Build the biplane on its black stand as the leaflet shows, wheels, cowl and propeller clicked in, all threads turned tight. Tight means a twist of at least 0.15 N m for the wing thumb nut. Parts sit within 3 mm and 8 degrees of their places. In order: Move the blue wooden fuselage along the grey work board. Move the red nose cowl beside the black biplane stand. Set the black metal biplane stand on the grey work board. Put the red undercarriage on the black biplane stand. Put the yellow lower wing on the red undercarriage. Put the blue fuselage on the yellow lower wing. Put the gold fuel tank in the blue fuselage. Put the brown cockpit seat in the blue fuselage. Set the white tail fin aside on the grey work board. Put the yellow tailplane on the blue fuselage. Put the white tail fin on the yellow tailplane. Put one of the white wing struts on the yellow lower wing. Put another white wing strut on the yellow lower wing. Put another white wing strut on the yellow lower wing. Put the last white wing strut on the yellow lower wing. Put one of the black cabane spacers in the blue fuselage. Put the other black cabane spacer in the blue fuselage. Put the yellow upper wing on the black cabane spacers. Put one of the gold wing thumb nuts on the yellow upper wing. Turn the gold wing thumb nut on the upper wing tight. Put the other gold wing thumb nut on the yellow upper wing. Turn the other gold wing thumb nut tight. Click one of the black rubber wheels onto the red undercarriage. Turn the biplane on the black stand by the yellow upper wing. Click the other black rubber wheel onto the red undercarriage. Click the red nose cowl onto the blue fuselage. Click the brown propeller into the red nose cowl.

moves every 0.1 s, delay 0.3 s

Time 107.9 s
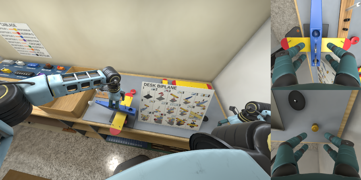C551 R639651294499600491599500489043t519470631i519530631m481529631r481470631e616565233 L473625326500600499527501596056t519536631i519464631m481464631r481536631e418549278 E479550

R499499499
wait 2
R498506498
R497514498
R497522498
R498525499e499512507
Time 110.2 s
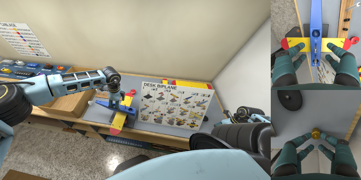C551 R639663294499600491599500489019t519483630i519518630m481511628r481490628e616569236 L473625326500600499527501596056t519536631i519464631m481464631r481536631e418549278 E479550

hold
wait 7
R499486499 L493489494
R497471501501500501500 L484477489
R489453508501500502500e501486491 L473461481
R480441516501500503500e501487494 L464450475e464469477
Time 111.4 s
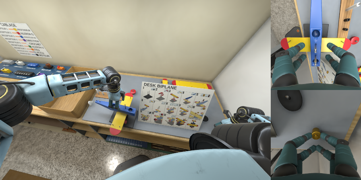C551 R639662294499600491599500489018t519484630i519518631m481506627r481495626e616569236 L473625326500600499527501596056t519536631i519464631m481464631r481536631e417548277 E479550

R472435524501500504500e502489499 L459443472
R469435528501500504500e504489507 L458441471
R468436530501500505500e505492512 L459440472
R467436530501500505500e505495515 L459439472
R467436530501500505500e506494521 L459439472
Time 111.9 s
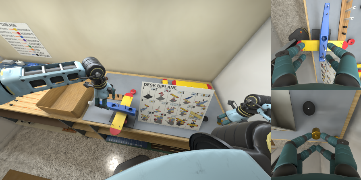C551 R631638302495600493599504489018t519484630i519518631m481506627r481495626e617563234 L459604317501600500527500596056t519536631i519464631m481464631r481536631e402536267 E479550

R467435530501501505500e506496525 L458440471
R467435530501501506500e507489532 L456441470
R467435530501500506500e507482534 L454445469
R466435529500500505500e506475536 L449457465
R464437529501499505500e504475538 L443471461
